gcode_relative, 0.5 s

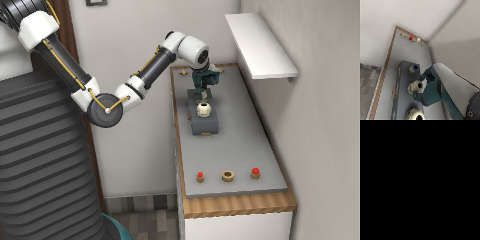R 497 -304 109, 0 0 -100, 85 53 0, 15, tips 16 26 124, 16 67 126, 6 45 63, -10 42 56, -22 42 51. Base. Camera -264 -1285 796, 47 70 -54, 81 -58 -3

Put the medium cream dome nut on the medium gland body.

G91 G1 X-0.2 Y0.4 Z-5.0 A0.0 B0.0 C0.0 S0.3
